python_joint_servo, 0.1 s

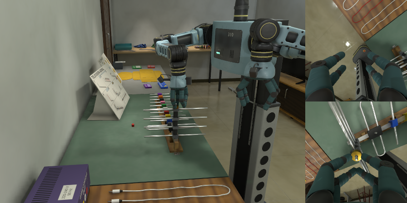R joints 81 3 -87 86 -96 88 34, 400 93 213, -5 6 -100, -67 -75 -1, 17, tips 18 -16 130, 19 17 130, -19 6 127, -19 -4 126. L joints 109 107 -93 132 -84 106 -30, 295 410 313, -2 1 -100, 56 -83 -1, 50, tips 19 33 131, 19 -33 131, -19 -33 131, -19 33 131. Torso joints 745. Base. Camera 864 990 579, -33 -88 -33, -93 36 -1
right.servo_j([1.407, 0.048, -1.523, 1.494, -1.677, 1.544, 0.598])
right.gripper.move(0.017)
right.move_thumb(0.018, -0.016, 0.130)
right.move_index(0.019, 0.017, 0.130)
right.move_middle(-0.019, 0.006, 0.127)
right.move_ring(-0.019, -0.004, 0.126)
left.servo_j([1.907, 1.873, -1.630, 2.303, -1.468, 1.849, -0.528])
left.gripper.move(0.050)
left.move_thumb(0.019, 0.033, 0.131)
left.move_index(0.019, -0.033, 0.131)
left.move_middle(-0.019, -0.033, 0.131)
left.move_ring(-0.019, 0.033, 0.131)
torso.move(0.745)
base.move(0.000, 0.000, 0.000)

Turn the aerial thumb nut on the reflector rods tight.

right.servo_j([1.392, 0.052, -1.506, 1.496, -1.736, 1.524, 1.309])
right.gripper.move(0.002)
right.move_thumb(0.019, 0.004, 0.121)
right.move_index(0.019, -0.011, 0.117)
right.move_middle(-0.019, -0.010, 0.117)
right.move_ring(-0.019, 0.012, 0.116)
left.servo_j([1.907, 1.873, -1.630, 2.305, -1.468, 1.849, -0.526])
left.move_thumb(0.019, 0.034, 0.131)
left.move_middle(-0.019, -0.032, 0.131)
left.move_ring(-0.019, 0.032, 0.131)
